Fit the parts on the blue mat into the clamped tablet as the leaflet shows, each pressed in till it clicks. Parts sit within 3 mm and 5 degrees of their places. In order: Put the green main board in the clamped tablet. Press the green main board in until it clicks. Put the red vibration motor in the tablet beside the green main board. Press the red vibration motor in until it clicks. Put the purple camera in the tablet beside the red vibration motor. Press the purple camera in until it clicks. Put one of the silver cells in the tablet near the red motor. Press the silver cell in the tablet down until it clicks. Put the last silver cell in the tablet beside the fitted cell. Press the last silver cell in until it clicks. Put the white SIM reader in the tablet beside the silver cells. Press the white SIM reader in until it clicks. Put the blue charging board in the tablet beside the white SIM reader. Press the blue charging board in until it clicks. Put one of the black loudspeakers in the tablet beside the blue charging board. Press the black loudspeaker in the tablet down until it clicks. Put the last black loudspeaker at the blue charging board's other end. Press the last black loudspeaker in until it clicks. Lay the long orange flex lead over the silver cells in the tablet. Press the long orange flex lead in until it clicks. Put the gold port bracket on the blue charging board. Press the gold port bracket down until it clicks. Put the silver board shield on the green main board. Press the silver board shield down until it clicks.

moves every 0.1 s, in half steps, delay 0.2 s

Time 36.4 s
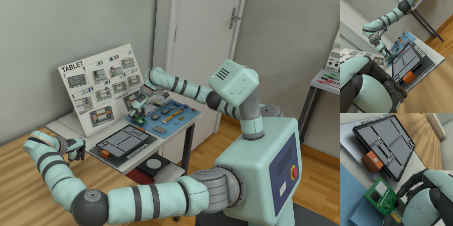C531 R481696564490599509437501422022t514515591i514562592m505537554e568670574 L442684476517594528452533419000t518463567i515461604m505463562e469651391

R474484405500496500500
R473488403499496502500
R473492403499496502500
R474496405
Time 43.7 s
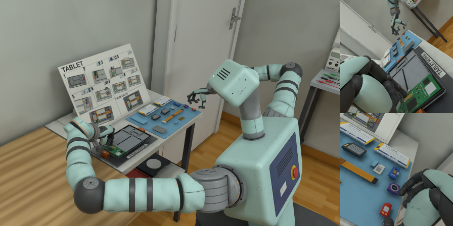C531 R548697603480595477424500565026t513512591i513566591m505537562e641632575 L461690506517595528452532419000t518463567i515461604m505463562e465657407

R502500494500496500500t501505500i501495500
R495510490500490500500 Li500499501
R493514489500488500500i501495500
R498514493500492500500i500495500
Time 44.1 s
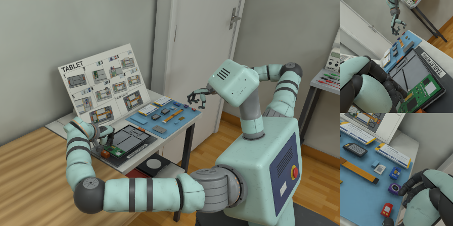C531 R548698602480595476423500564025t513513591i513565592m505537562e641632575 L461690506517595528452532419000t518463567i515462604m505463562e465657407

R501508496500496500500i500496500 Li500499500
Rt500502500
R503496499500498500500t500503500
Rt500501500i500499500 Li500501500
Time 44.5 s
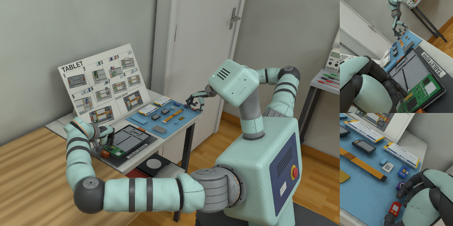C531 R547701601482595475419500559017t514517591i514558592m505537562e641637577 L461690506517595528452532419000t518463567i515461604m505463562e465657407

Rt500502499i500497499m500500499
Rt501501500i500499500m500500501 Li500501500
Rt501504500i501495500m500500501 Li500499500
Rt501504500
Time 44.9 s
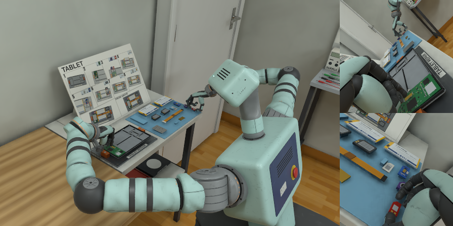C531 R547701601482595475419500559014t514519590i514557591m505537562e641637577 L461690506517595528452532419000t518463567i515461604m505463562e465657407

Rt500504500i500495500
Rt500503500i500495500
Rt500500499i500499499m500500499 Li499499501
Rt500502498i501497498m500500498
